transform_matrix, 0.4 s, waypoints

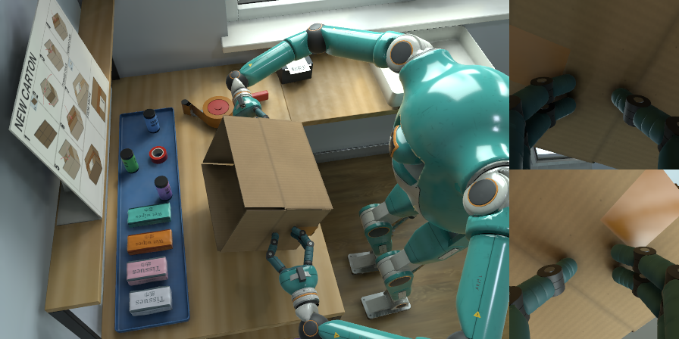R 517 -170 174, -8 100 -5, -93 -6 37, 30, tips 0 -24 145, 12 23 146, -12 24 147. L 502 150 169, 6 -100 0, 100 6 6, 32, tips 0 25 146, 12 -24 147, -12 -24 147. Base. Camera 647 628 1144, -9 -58 -81, -98 18 -2
right matrix: -0.368 -0.926 -0.082 0.517 -0.074 -0.059 0.996 -0.170 -0.927 0.372 -0.047 0.174; gripper: 0.030; thumb: 0.000 -0.024 0.145; index: 0.012 0.023 0.146; middle: -0.012 0.024 0.147
left matrix: 0.057 0.997 0.057 0.502 0.008 0.057 -0.998 0.150 -0.998 0.057 -0.005 0.169; gripper: 0.032; thumb: 0.000 0.025 0.146; index: 0.012 -0.024 0.147; middle: -0.012 -0.024 0.147
base: 0.000 0.000 0.000

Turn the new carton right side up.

right matrix: -0.075 -0.996 -0.055 0.512 -0.054 -0.051 0.997 -0.167 -0.996 0.078 -0.050 0.171; gripper: 0.033; thumb: 0.000 -0.024 0.146; index: 0.012 0.023 0.147; middle: -0.012 0.028 0.149
left matrix: 0.350 0.936 0.040 0.501 0.013 0.038 -0.999 0.145 -0.937 0.350 0.001 0.168; thumb: 0.000 0.024 0.145; index: 0.012 -0.028 0.148; middle: -0.012 -0.022 0.147
